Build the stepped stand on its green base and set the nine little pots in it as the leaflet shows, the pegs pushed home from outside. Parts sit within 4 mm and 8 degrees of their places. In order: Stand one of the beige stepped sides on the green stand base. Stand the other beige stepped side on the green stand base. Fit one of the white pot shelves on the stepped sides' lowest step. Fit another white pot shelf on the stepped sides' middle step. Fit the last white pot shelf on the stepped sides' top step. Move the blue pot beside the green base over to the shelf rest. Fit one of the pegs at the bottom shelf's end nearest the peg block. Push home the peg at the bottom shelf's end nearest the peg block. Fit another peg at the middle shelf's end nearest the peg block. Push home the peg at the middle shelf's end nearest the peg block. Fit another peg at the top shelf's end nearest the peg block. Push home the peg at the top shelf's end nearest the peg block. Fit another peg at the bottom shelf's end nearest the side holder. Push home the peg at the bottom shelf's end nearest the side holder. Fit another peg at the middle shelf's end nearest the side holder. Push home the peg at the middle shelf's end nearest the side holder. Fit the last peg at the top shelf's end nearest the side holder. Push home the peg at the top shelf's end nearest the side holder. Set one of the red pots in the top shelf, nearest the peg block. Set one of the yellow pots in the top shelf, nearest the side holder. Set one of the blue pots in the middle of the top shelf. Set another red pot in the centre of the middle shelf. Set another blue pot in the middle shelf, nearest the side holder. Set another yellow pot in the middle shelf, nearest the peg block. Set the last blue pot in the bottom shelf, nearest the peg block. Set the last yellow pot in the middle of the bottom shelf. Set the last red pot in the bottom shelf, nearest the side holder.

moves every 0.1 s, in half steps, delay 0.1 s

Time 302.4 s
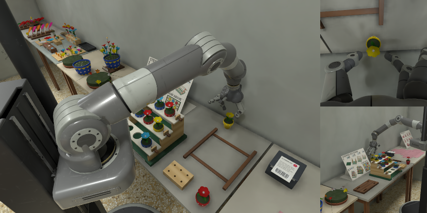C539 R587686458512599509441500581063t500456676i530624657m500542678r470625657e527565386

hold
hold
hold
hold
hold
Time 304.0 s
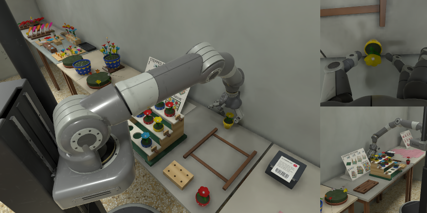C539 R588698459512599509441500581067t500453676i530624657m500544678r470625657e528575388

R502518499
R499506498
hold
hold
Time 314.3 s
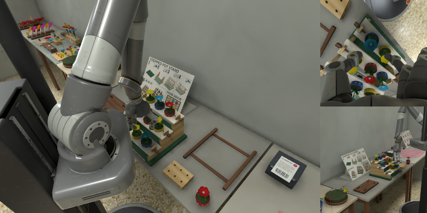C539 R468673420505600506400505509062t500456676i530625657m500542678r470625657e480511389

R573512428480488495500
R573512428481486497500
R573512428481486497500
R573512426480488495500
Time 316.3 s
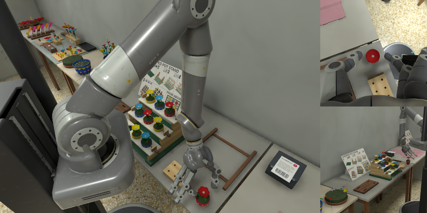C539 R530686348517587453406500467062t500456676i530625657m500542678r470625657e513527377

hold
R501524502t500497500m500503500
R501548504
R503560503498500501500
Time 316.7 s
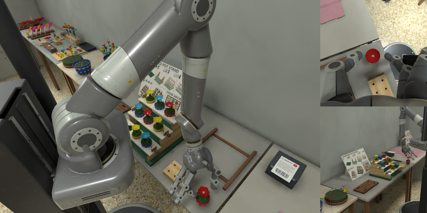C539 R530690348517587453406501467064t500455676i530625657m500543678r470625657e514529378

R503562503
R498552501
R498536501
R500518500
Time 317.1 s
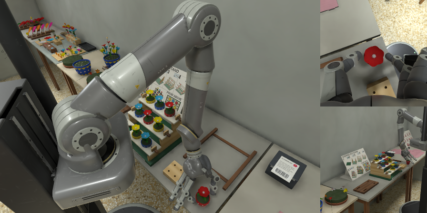C539 R531702348517586452406500467068t500453676i530625657m500544678r470625657e520543383

hold
hold
Rt500504500m500496500
Rt500507500m500494500
Rt500504500i500499501m500495499r500499501
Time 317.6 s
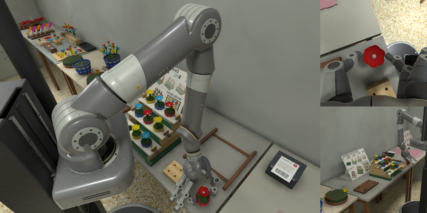C539 R530703348517586453406500467067t500454676i530625657m500544678r470625657e520545384

Rt500503500i500500499m500497500r500499500
Rt500505500m500495500
Ri500501499r500500499
Rt500501500m500499500
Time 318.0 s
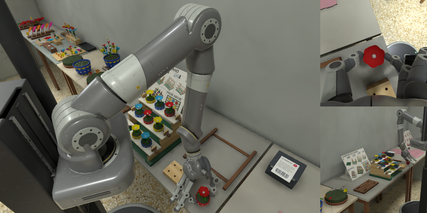C539 R530703348517586453406500467057t500458676i530622660m500539678r470621660e520545384

Rt500502499i500503497m500495499r500504496
Rt500505499i500499501m500490498r500501499
Rt500508498i500494505m500487497r500497503
Ri500492506r500494504
R500496500t500509498i500491506m500488497r500494505
R501490502i500492505r500494505
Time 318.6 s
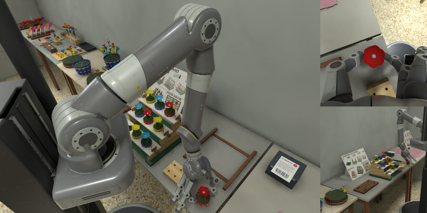C539 R530703348517586453406500467054t500460676i530617664m500537678r470615665e520545384

R497480503i500492505r500492505
R492470508501498502500t500508499i500492505r500495503
R479464522502492501500i500492505r500498501
R466462541502486501500i500492504
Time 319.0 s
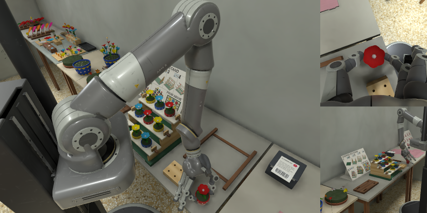C539 R530699349517587453406500466053t500460676i530606671m500537678r470604673e518540383

R451462557503482503500
R442460568504478505500e454456515
R439458571503476503500i500496502
R437460573505476503500
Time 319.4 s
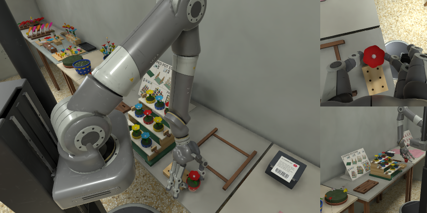C539 R520691361521588458412499453053t500460676i530598675m500537678r470602674e509531387

R435462574503476503500
R435460574503476503500
R437460573502476501500
R437460573502476501500
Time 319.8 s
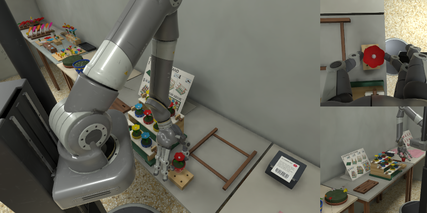C539 R506681378527590465422499437053t500460676i530595676m500537678r470603674e496521391

R435462572502476501500
R435462572502476501500
R435462572502476501500
R432462571502474499500
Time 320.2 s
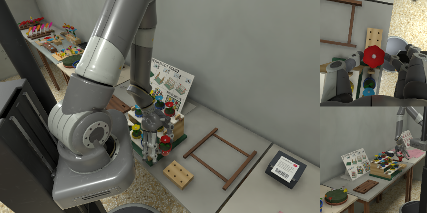C539 R491673395532591473435500424053t500460676i530595676m500537678r470603674e483514393

R429470572500474500500
R427478574500474500500
R427488574499472498500
R427492574501472496500
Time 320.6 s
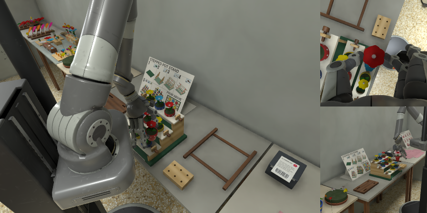C539 R474665414538590481455501411053t500460676i530595676m500537678r470603674e471512397

R425494575501474496500
R425496575499474496500
R425498575499472496500
R427502572499472496500
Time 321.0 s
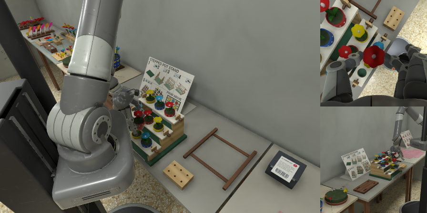C539 R459664428544589488472501404053t500460676i530595676m500537678r470603674e463516404

R433512566499476496500
R443526557499480496500
R460554542501486496500
R475574528501490498500
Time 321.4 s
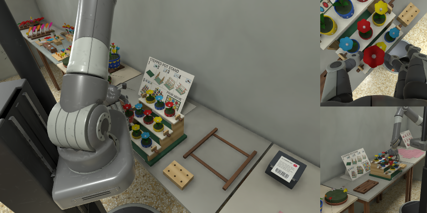C539 R444667443548587495490500401053t500460676i530595676m500537678r470603674e453524413

R483572515500492500500e485562542
R491556507
R499530502502498499500
R500508500
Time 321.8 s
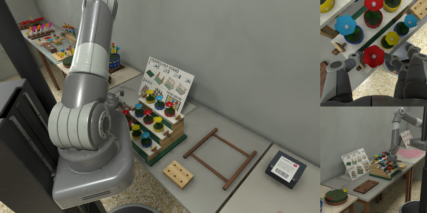C539 R440682448550587497495499400053t500460676i530595676m500537678r470603674e448537422

hold
hold
hold
R500500500
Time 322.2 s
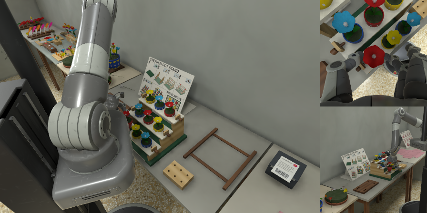C539 R440683448550586498496500400053t500460676i530595676m500537678r470603674e448538423

hold
hold
R500510500
R500518500
R500522500
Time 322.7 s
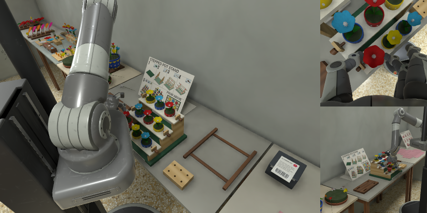C539 R440684448550587498496500400053t500460676i530595676m500537678r470603674e448539423

R499522498
R499528498
R499532498
R500528500
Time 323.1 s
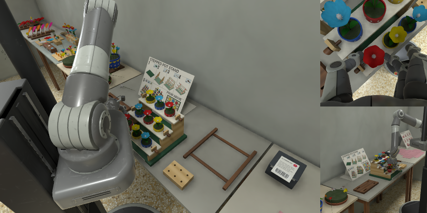C539 R440690448550587498496500400053t500460676i530595676m500537678r470603674e447543426

R500518500
R499508498
R500502500
hold
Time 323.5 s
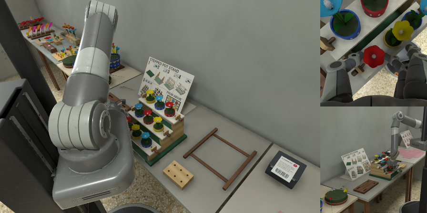C539 R440694448550586498496500400053t500460676i530595676m500537678r470603674e446547427

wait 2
Rt500504499m500494499r500503498
Rt500499500m500499500r500501500
Rt500498500m500501500
Rt500497500m500503500
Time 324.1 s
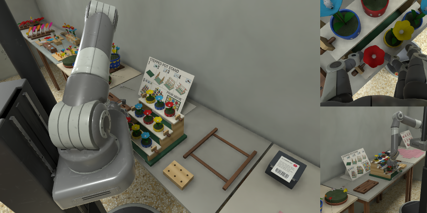C539 R440694448550587498496500400055t500459676i530595676m500538678r470602674e446547427

Rt500497500m500504500
Ri500502499
Ri500513493r500510494
Ri500518489r500513491
Ri500522486
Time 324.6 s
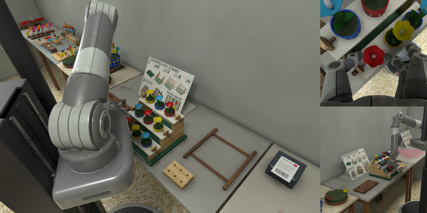C539 R440694448550587498496500400062t500456676i530598675m500541678r470605672e446547427

Ri500516489r500511492
R500498500i500511491r500510492
R500496500i500506495r500508493
R499484498i500504496
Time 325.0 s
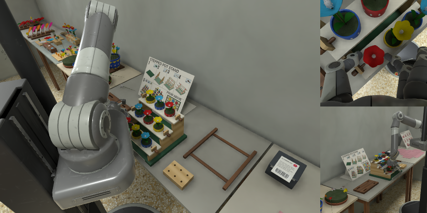C539 R440694448550587498496500400062t500456676i530620661m500542678r470619662e446547427

R501464498i500503498r500502498
R502446499r500504496
R500436500
R505426503
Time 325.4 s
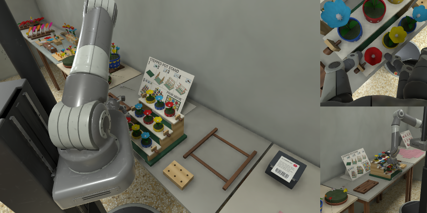C539 R440687448550587498496500400062t500456676i530625657m500542678r470621660e447540424

R514416513r500503497e525440462
R522408519
R528404525
R531402529
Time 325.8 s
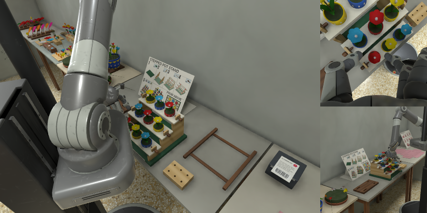C539 R443668450550587498496500400062t500456676i530625657m500542678r470621660e451527415

R531402529r500503497
R530412525
R522432521
R512458513r500503497
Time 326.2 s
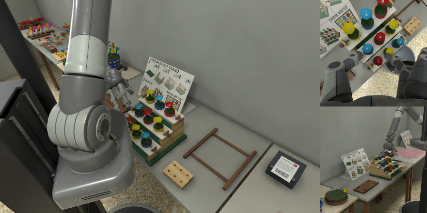C539 R450647456550587498496500400062t500456676i530625657m500542678r470620662e455514404

R505484505
Rr500503497
Rr500506494
hold
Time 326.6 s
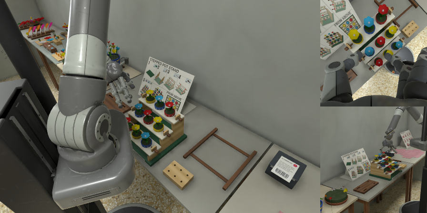C539 R451642458550587498496500400062t500456676i530625657m500542678r470618663e456512401

R500490500t500492500m500509500
R500476500t500483500m500517500
R500464500t500476500m500524500
R500460500t500479500m500522500
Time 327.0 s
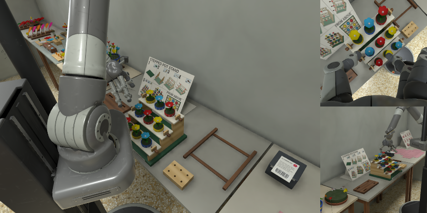C539 R451639458550587498496500400075t500450676i530625657m500549678r470619662e455511400

R500460500t500484500
R500464500
R499474498
hold
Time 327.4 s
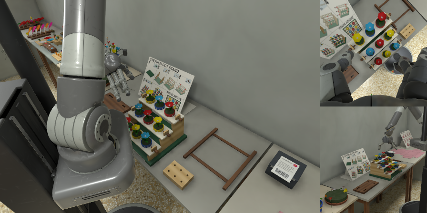C539 R451631458550587498496500400117t500429676i530625657m500570678r470619662e455507395

hold
hold
hold
hold
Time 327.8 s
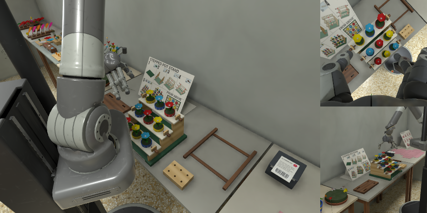C539 R451629458550587498496500400120t500427676i530625657m500570678r470619662e455506394

hold
hold
hold
hold
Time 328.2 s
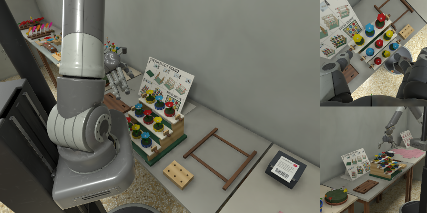C539 R451629458550586498496500400120t500427676i530625657m500570678r470619662e455506394

hold
hold
hold
hold
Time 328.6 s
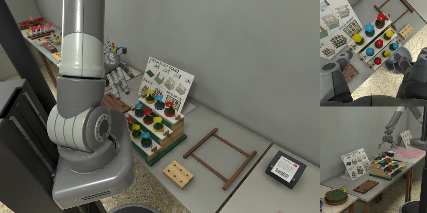C539 R451629458550586498496500400120t500427676i530625657m500570678r470619662e455506394

done
